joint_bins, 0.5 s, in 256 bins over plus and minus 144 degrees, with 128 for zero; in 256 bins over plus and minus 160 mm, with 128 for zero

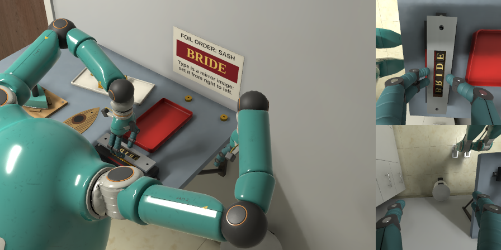R joints 101 113 -60 119 116 -100 -55, 351 -396 220, 0 0 -100, 0 100 0, 126, tips 0 -75 146, 12 74 147, -12 74 147. L joints 116 43 -82 124 -83 80 105, 326 13 67, -2 0 -100, 100 0 -2, 30, tips 0 23 144, 12 -24 146, -12 -24 146. Torso joints 430. Base. Camera -447 -784 1207, 59 42 -68, 60 -80 3

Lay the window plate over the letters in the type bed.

128 128 128 128 128 128 128 255 128 128 128 128 128 128 128 128 128 127 128 127 128 127 127 128 31 128 128 128 128 128 128 128 128 128 128 128 128 128
